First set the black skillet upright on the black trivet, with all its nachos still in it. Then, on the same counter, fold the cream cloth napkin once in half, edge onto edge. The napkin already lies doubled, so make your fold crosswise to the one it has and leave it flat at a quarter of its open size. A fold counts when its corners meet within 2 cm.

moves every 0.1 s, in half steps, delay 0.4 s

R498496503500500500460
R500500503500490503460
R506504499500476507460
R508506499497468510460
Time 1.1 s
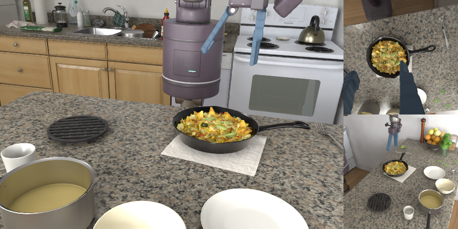C523 R553550458500600499597500475116e540457513

R507508498497464513460
R507504498499464512472
R505504496499466512500
R504502498500466513500
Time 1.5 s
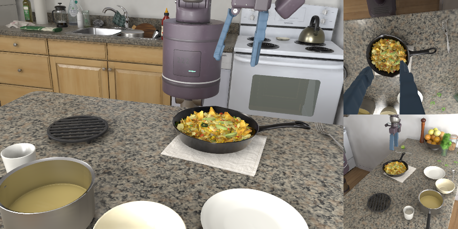C523 R554551457495600498599505489061e543459513

R503502500501464511500
R503504500501464511500
R504504498503466512500e528514499
R508506499505466514500
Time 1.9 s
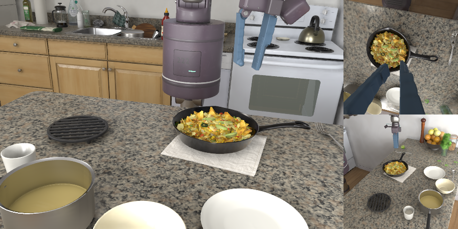C523 R556553456486599496598515516033e547464513

R508504499505466514500e530520498
R505504496503466512500e530512500
R504502498503466512500e533502503
R504502498505464514500
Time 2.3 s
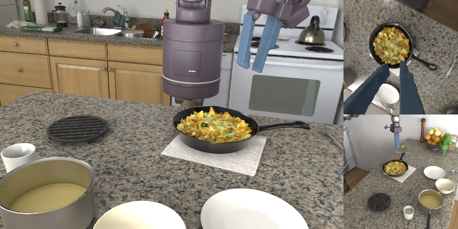C523 R557555455478597494588523542033e553468513

R506500499506464512500
R506502499506466512500
R503502500507466513500
R506504499507466513500e529512502
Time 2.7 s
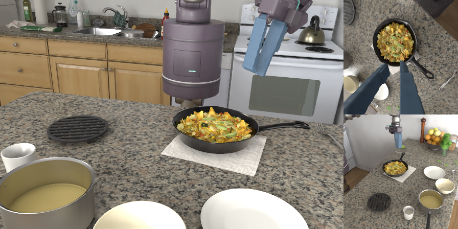C523 R559556454471595491571528565033e559469514

R507504500507466513500e535502504
R509502502507466513500
R507500500507466513500
R506502499510468513500
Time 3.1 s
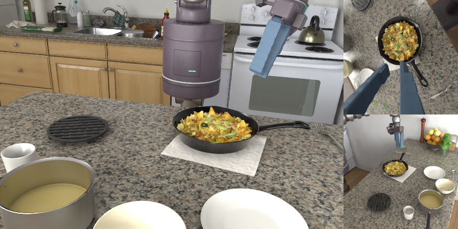C523 R560557453465593487549530582033e563473514

R506502499510468513500
R508502499510468513500
R509500502510466513500
R510500500510466513500
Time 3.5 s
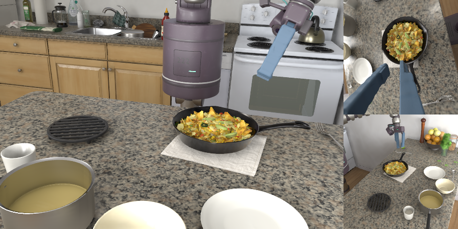C523 R562558453459590484523527594033e569475515

R510500500509468515500
R510500500509468515500
R506498502510468513500
R506496502511468511500
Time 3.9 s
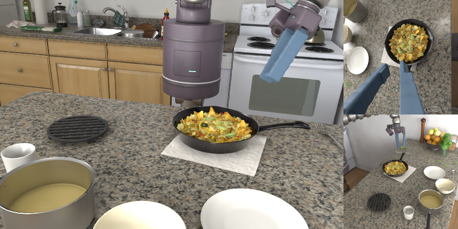C523 R564560452455587481496519598033e573478517

R506496502512468514500
R506498502512468514500
R506500502512468514500
R505500504512468514500
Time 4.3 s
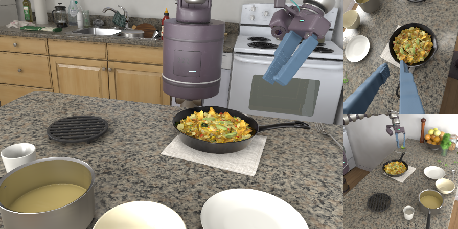C523 R566560452451584476470509595033e576479519

R506502502512468514500
R506502502513468513500
R509504505513468513500
R509502505512468514500
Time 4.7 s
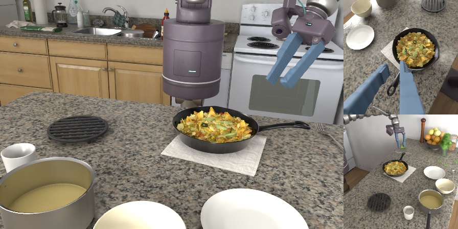C523 R568561452448581472447496585033e580480521

R508502503512468514500
R505504504512470514500
R502504504513470515500
R502502504515468514500
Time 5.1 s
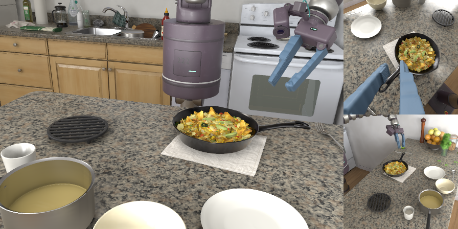C523 R570562452447578467430481568033e582480524

R502500501513468513500
R500500503512470514500
R504504505513470515500
R505506504513468515500
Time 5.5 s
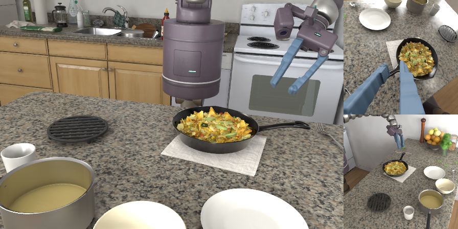C523 R571564452447576463419466547033e584480526

R505504504512468514500
R504504505512470514500
R504506505513470515500
R501508506513470515500
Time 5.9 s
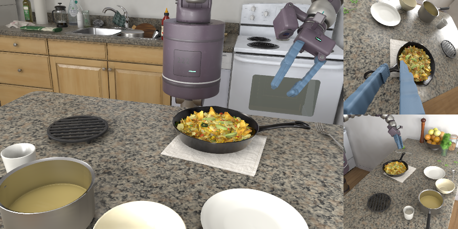C523 R572566452447574458415452523033e586480529

R502504504513468515500
R505502504513468515500
R502502504513470515500
R502502504513470515500
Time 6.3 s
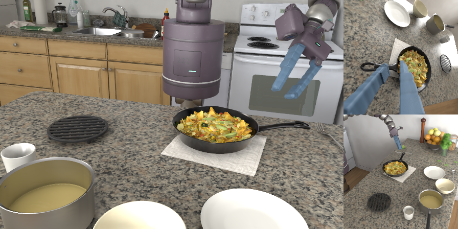C523 R573568452449572453419441498033e588480532

R503502502512470514500
R504504505512470514500
R502506507513468515500
R504506505513468515500
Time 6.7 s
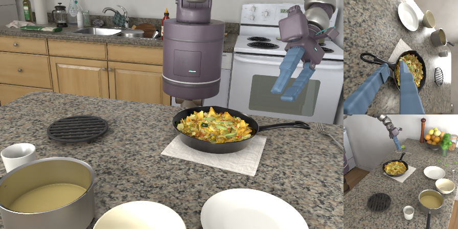C523 R574569452452571449431433473033e589479535

R504504505512470517500
R505506504512470517500
R505506504512470514500
R502502504507478510500
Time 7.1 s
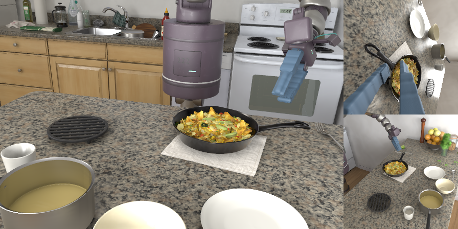C523 R575571453456571445448430452033e590478538

R500496503504490505500
hold
hold
hold
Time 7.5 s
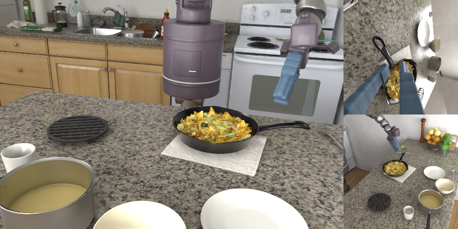C523 R576573453459570442468429437033e591478540

hold
hold
R496492505
hold
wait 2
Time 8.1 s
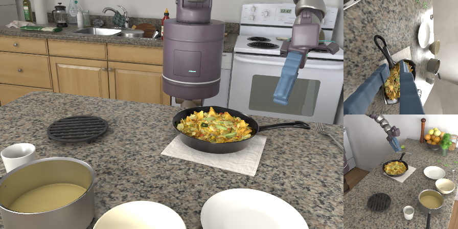C523 R576573453459571442469430436033e591478539

R499516502491498505500
R497538500481496511500
R498552499475494516500e512594514
R497552498472494516500e511600509
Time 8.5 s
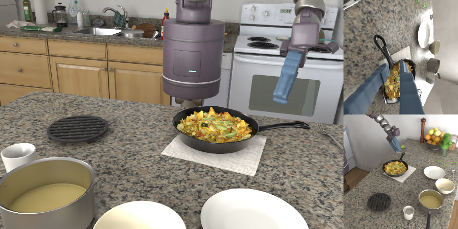C523 R576573453459571442469430436033e591478540

R493542490472492516500e497598500
R487536477473490515500e489592489
R478524466473490515500e483586477
R478516460473490515500e480582474
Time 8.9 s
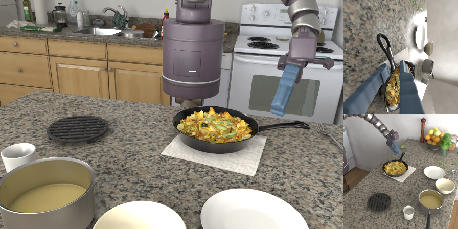C523 R575583453454555430479417448033e593496542

R476510456473488512500e479576469
R474506452476490512500e471572465
R475502450487494507500
R474498452
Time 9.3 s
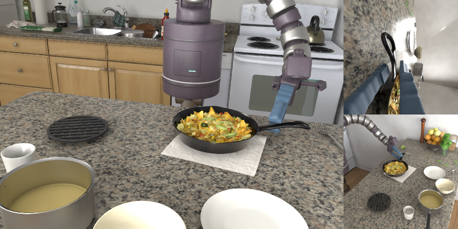C523 R572590445455535418492407465033e589515538

R473492456499498502500
R477492465
R486494479
hold
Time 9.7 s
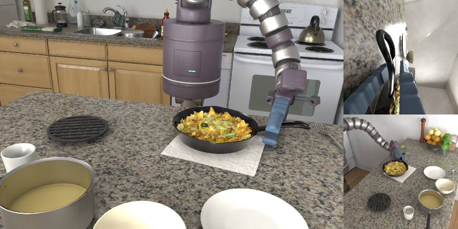C523 R567591434457523413499403475033e584525531

hold
hold
R500496500504498508480
R504498501508496519500
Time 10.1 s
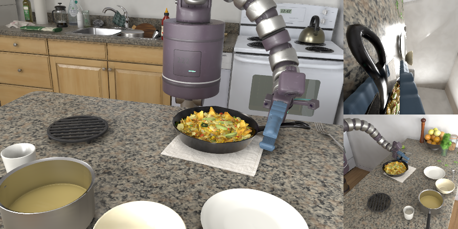C523 R564591429457522412499403475033e581526527

R507498500510494523500
R508494499510494523500
R507490500513494523500
R508490499513494523500
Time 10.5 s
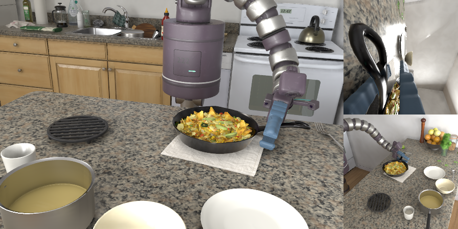C523 R565591428457522413506404472016e582526527

R508488499513494523500
R509490502516494522500
R506486502516494525500
R503480502515494527500
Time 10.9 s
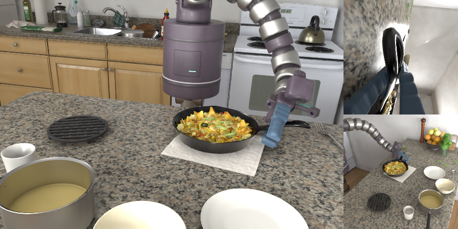C523 R566592428457521412525409466016e584527527

R499470502513498525500
R498462503515500524500
R498456503
R498444506
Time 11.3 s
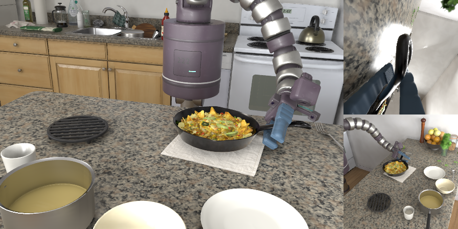C523 R569592427459521411536414463021e586527527

R495448506
R498458506
R498474506
hold
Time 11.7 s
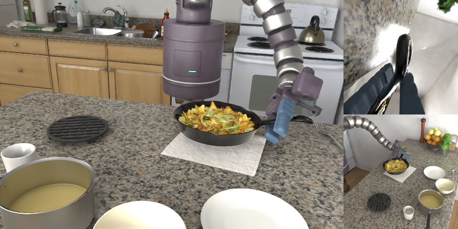C523 R569585427460522411536415463021e587520528

R494488505
hold
R495486506518500529500
R497486508522502534500
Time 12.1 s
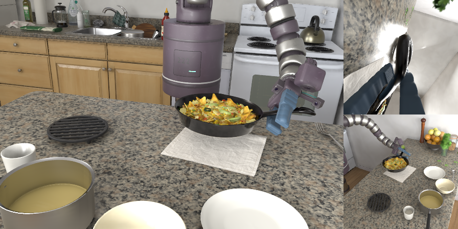C523 R569581427459521411536414463021e588516528

R491486505
R484488505
R472488504513500520500
R456486504514506518500
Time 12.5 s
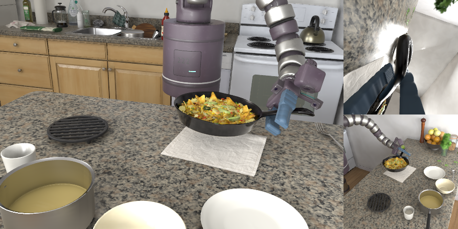C523 R569581427458522412540417460021e589516528

R451486505515510519500
R445486503515512519500
R440484502514508518500
R428484502514508518500
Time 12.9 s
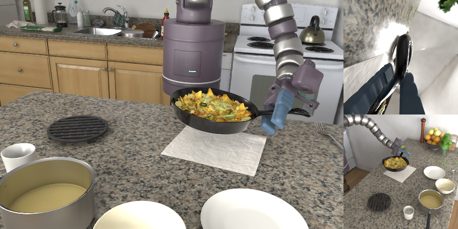C523 R564581426458522412542419460021e586515527

R419482501515512519500
R420484502513516515500
R425484503510516513500
R422484503512512514500
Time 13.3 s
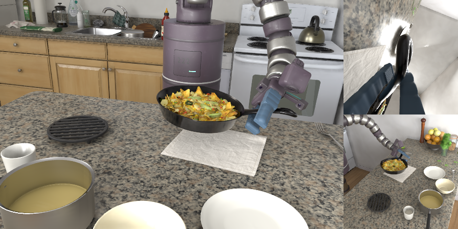C523 R551581426455523414541420456021e580513524

R422482503513510515500
R419480503513514513500
R422484503510516510500
R425486503511514511500
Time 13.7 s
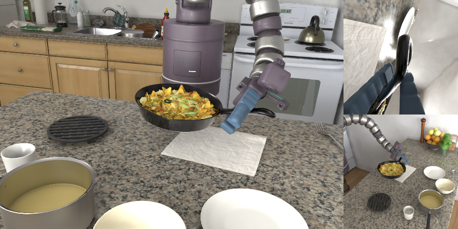C523 R534581425449524418537420453021e572511520

R422486503515512514500
R421484505515512514500
R422486506513514513500
R421488505513514513500
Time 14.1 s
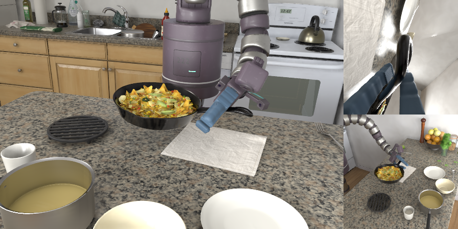C523 R517580424444525421533419451021e562510516

R422488506513514513500
R422488506513512515500
R422488506513512513500
R421488505514514511500
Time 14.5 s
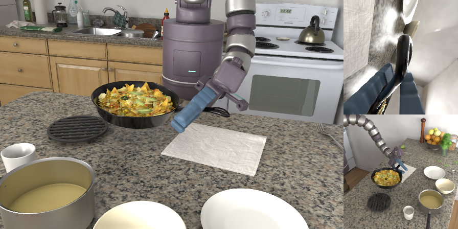C523 R500579423440525424530419450021e551509513

R421484505515514514500
R422484506515514514500
R425484505516512512500
R426486504516512512500
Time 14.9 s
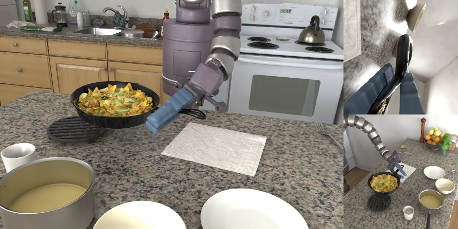C523 R483580423436524427527419448021e539510510

R430490506516512512500
R442496506516510512500
R457502507
R468506506514508511500
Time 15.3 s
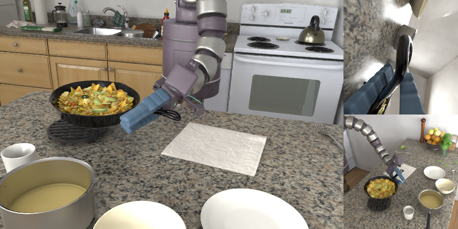C523 R466580422431524432524419447021e528512508

R474506508
R484500505516506512500
R490492507
R497488508519504512500
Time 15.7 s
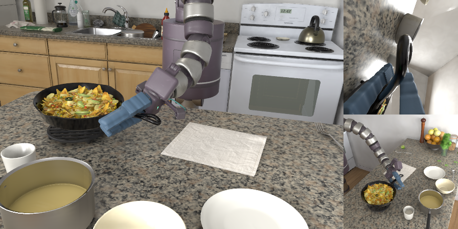C523 R455583422429523434523418447021e519516507

hold
R502486507523502513500
R502486507525500514500
R500486507523500513500
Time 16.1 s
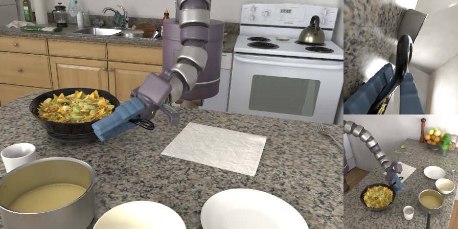C523 R452585422427523435521418447021e518519506

R500488507
R500486507521502511500
hold
hold
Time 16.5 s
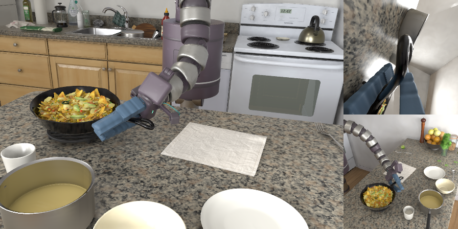C523 R453585422428525436521419445021e518517506

hold
hold
hold
R501486511519502512500
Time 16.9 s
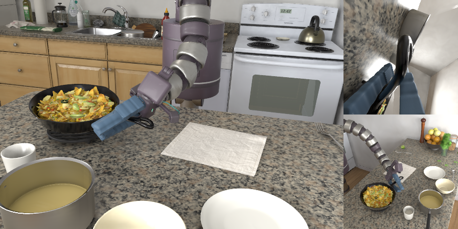C523 R452585422428527436521420444021e518516506

R501486511
hold
hold
R500496507513502510500
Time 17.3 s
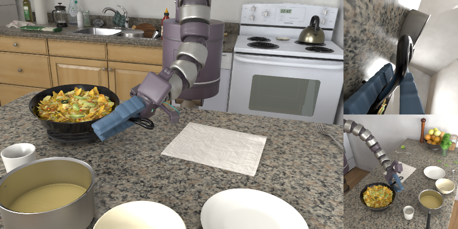C523 R453585422428527436521420443021e518516506

R500502507506502505500
R501506508505502504500
R500500507506504505500
R497498510511506506500
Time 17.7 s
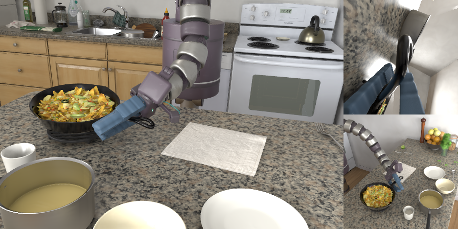C523 R453586422428526436520419444021e518517506

R500496510514504508500
R503500510517502508500
hold
hold
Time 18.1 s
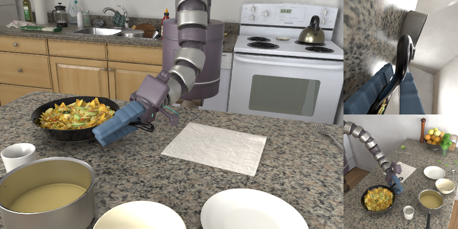C523 R452589422429524434516414452021e516521507

R499502512482506484532
R502500517477508477500
R516502525496504489500
R534494531503502500500
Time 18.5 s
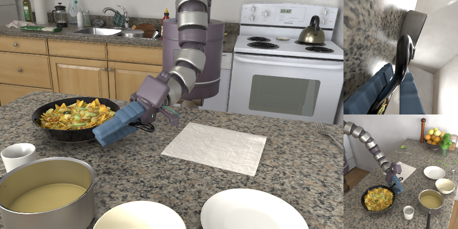C523 R453589422429525434516414451021e516521507

R542488540
R545484547
R548484552
R549482551
